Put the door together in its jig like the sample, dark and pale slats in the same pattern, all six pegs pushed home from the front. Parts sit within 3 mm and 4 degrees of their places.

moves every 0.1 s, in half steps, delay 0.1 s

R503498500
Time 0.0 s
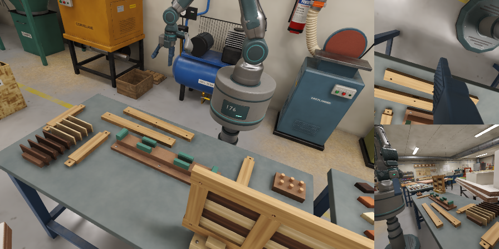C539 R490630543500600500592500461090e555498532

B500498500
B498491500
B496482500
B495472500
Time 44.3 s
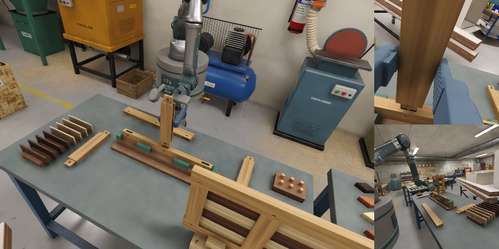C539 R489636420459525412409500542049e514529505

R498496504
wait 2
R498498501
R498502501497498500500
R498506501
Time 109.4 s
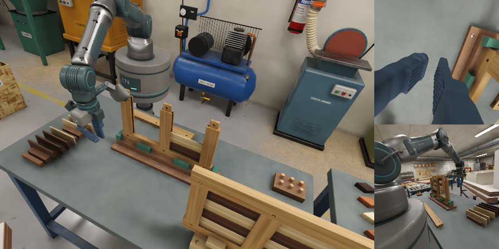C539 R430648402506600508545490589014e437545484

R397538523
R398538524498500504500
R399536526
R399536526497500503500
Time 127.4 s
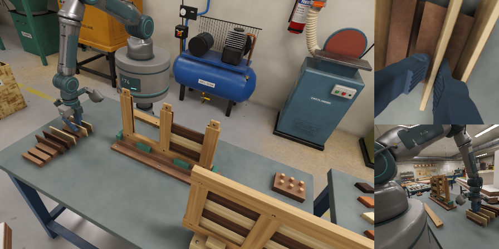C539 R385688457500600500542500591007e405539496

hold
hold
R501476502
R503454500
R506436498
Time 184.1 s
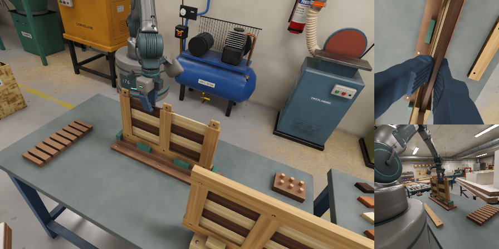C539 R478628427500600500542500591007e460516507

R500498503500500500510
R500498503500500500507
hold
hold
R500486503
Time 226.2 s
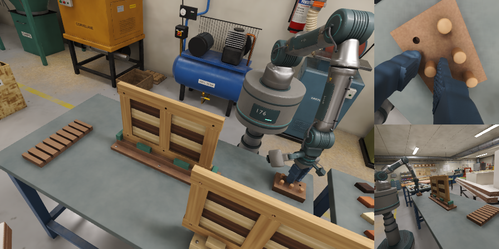C539 R635686395499600500406499467023e637536436

hold
hold
hold
hold
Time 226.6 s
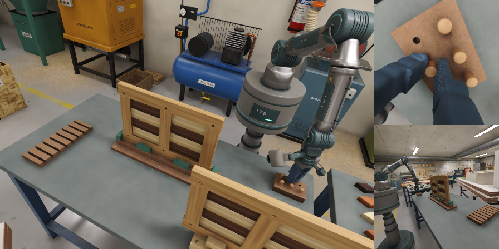C539 R635686395499600500406499467014e637536436

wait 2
R498478501
R497456503
R487440503494502499500
R471438503488502502500
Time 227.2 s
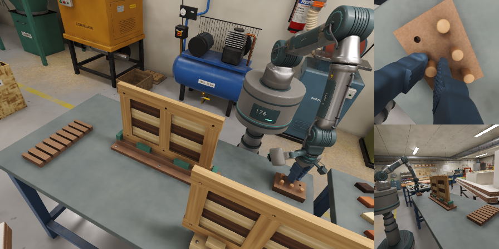C539 R634680395499600499406499467014e636530440

R443442503480504504500
R419450505473506504500
R405464511468508505500
R399476516468508508500
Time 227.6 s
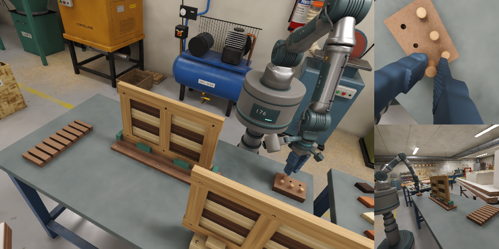C539 R621669395497598483405492471014e628520449

R397488523468508508500
R394494528469508507500
R389500532469508507500
R391506535469508507500
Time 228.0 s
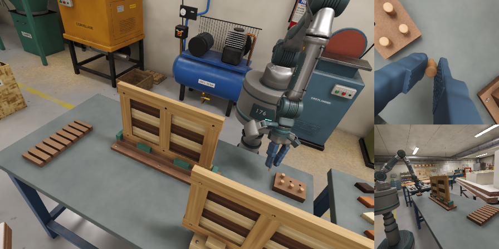C539 R603668399492593464404483478014e618519453

R393508537469508507500
R394508538469510507500
R395508540469510507500
R395508540471510509500
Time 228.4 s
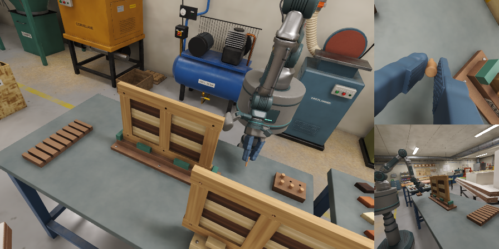C539 R577670407485581443404475490014e594526459

R397508541469510510500
R397506541466510510500
R398506545466512510500
R399504547466512510500
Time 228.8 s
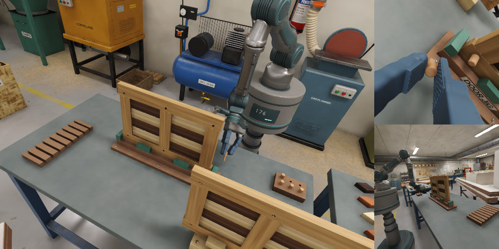C539 R557671414477567429405469501014e577534465

R400504546465512511500
R402506545465510514500
R402506542465510514500
R401504537465510514500
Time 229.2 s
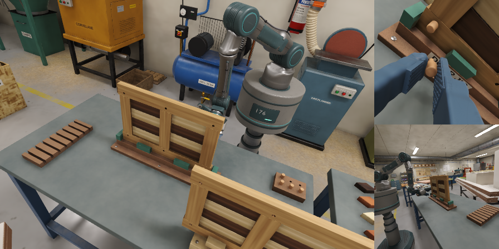C539 R535673424467546417408464517014e558549478

R403500530465510514500
R405498524465510514500
R409494515466510515500
R413492507467508517500
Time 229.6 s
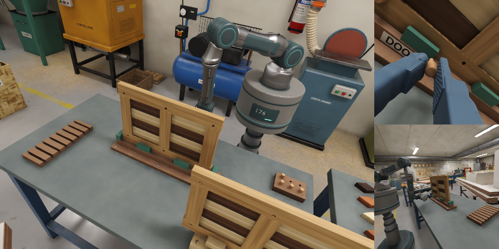C539 R514674430459520411413463532014e546567490

R430492493475504513500
R451492481484502508500
R476492483493502504500
hold
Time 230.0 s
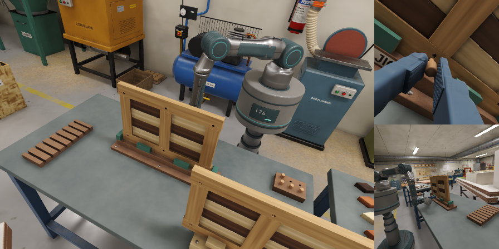C539 R498673429455499411417462542014e543581492

R503496500500502500500
hold
hold
hold
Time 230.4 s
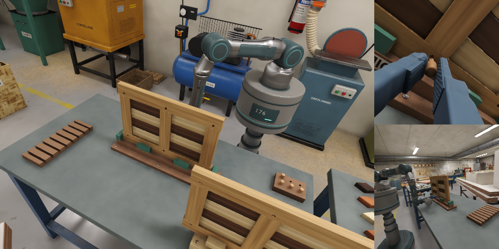C539 R498673429454498411418462543014e543581492

hold
hold
R504496499
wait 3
R502496499
R501496494
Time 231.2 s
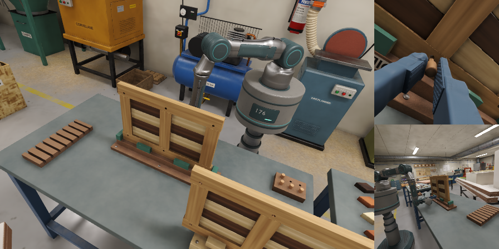C539 R498673428454498411418462543014e543581491

R499496493500498500500
R498496491
R497496490
R497496490
